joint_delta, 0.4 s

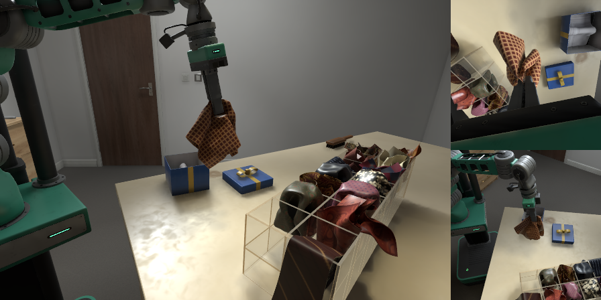R joints -53 17 10 57 2 84 -20, 405 452 1212, 13 16 -98, -94 33 -7, 2. Torso joints 532. Camera 829 21 1321, -63 69 -34, 73 68 1

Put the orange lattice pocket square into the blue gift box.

R407490512528490520442499
